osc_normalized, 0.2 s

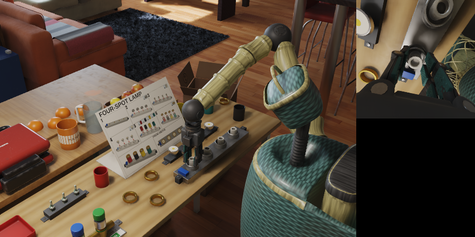R 499 -42 73, 0 0 -100, -99 -12 0, 37. Base. Camera -328 1010 1120, 55 -64 -54, -76 -65 -1

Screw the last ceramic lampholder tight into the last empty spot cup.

[0.003, 0.000, 0.005, 0.000, -0.001, 0.029, 0.35, 0.000, 0.000, 0.000]
